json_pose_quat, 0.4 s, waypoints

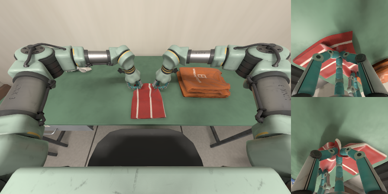R 548 -83 896, 14 18 -97, -99 -1 -15, 6, tips 0 -13 145, 7 5 145, -11 5 144. L 548 54 897, 15 -18 -97, 99 0 15, 3, tips 0 9 146, 9 -4 143, -7 -5 146. Base. Head 0 52. Camera 103 0 1362, 61 0 -79, 0 -100 0
{"right": {"position": [0.548, -0.083, 0.896], "rotation": [0.114, -0.710, 0.695, 0.011], "gripper": 0.006, "thumb": [0.000, -0.013, 0.145], "index": [0.007, 0.005, 0.145], "middle": [-0.011, 0.005, 0.144]}, "left": {"position": [0.548, 0.054, 0.897], "rotation": [0.117, 0.706, 0.698, -0.009], "gripper": 0.003, "thumb": [0.000, 0.009, 0.146], "index": [0.009, -0.004, 0.143], "middle": [-0.007, -0.005, 0.146]}, "base": [0.000, 0.000, 0.000], "head": [0.000, 0.909]}

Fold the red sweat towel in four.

{"right": {"position": [0.503, -0.083, 0.914], "rotation": [0.148, -0.709, 0.690, -0.013], "gripper": 0.032, "thumb": [0.000, 0.016, 0.125], "index": [-0.027, -0.016, 0.111], "middle": [0.022, -0.012, 0.114]}, "left": {"position": [0.503, 0.054, 0.913], "rotation": [0.151, 0.706, 0.692, 0.014], "gripper": 0.038, "thumb": [0.000, -0.021, 0.123], "index": [-0.022, 0.012, 0.115], "middle": [0.030, 0.017, 0.108]}, "head": [-0.003, 0.908]}
